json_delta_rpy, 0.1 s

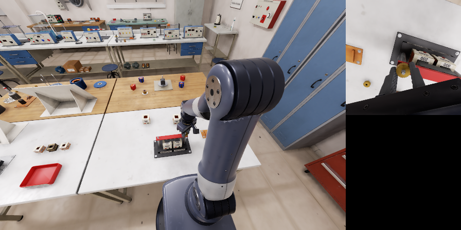R 391 12 150, -1 0 -100, -55 83 0, 28. Base. Head -8 48. Camera 19 143 750, 66 -9 -74, -14 -99 0

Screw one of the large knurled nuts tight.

{"arm": {"rotation": {"roll": 0.0, "pitch": 0.0, "yaw": -0.4}, "grip": 0.36}}
